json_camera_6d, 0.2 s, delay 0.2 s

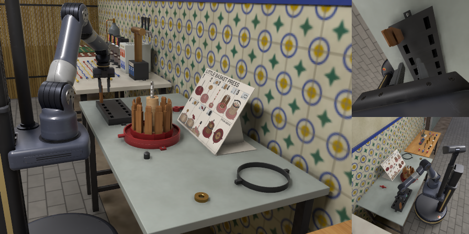R -389 -148 1795, -3 94 33, 95 -8 30, 32. Base. Camera 587, 3 -94 -33
{"arm": {"position": [-0.389, -0.148, 1.795], "rotation": [-0.312, -0.321, 0.894, 0.950, -0.080, 0.303], "gripper": 0.032}, "base": [0.000, 0.000, 0.000]}

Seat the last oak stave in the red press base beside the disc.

{"arm": {"position": [-0.421, -0.165, 1.852], "rotation": [-0.397, -0.313, 0.863, 0.917, -0.110, 0.382], "gripper": 0.032}, "base": [0.000, 0.000, 0.000]}
